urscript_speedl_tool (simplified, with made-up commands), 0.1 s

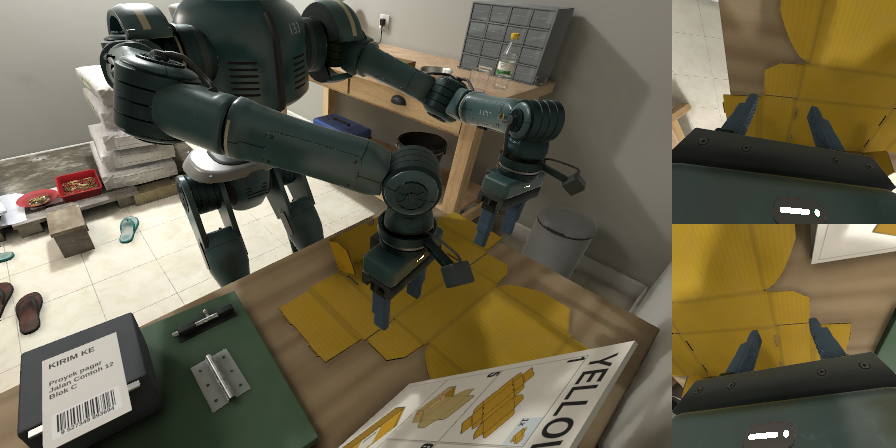R 104 394 349, 7 100 3, -70 7 -71, 67. L 308 388 522, -3 100 -5, -83 -5 -55, 70. Base. Camera 1286, 2 59 81, 100 -3 0

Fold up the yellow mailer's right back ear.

right: speedl(in_tool([-0.001, 0.033, 0.183, -0.01, -0.04, 0.17]), a=5)
right: rq_move(92)
left: speedl(in_tool([0.013, -0.015, 0.188, -0.03, -0.01, -0.11]), a=5)
left: rq_move(92)
set_base([0.000, 0.000, 0.00])
